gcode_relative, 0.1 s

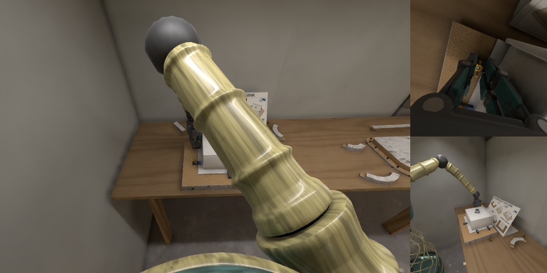R 838 -211 919, 0 0 -100, -21 -98 0, 17. Base. Head -19 41. Camera 130 -28 1609, 71 -24 -66, -32 -95 0

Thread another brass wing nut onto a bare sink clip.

G91 G1 X0.1 Y0.0 Z7.0
